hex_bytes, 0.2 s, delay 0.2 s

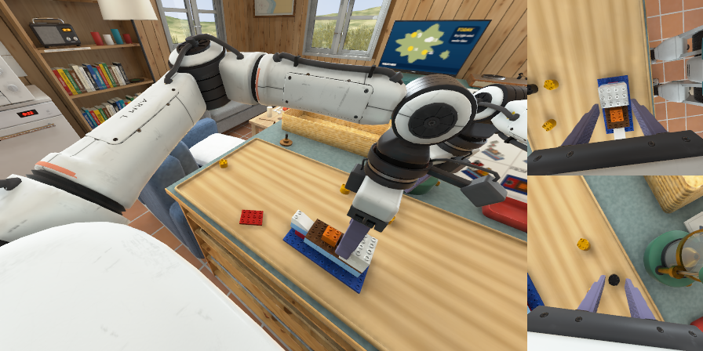R 390 359 356, -5 98 19, 97 0 26, 46. L 179 330 192, 0 100 0, -62 0 -79, 74. Base. Camera 433, 0 65 76, 100 0 0

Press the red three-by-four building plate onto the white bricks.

800800800800800800A4A61084483C8078006BEA4A800800800
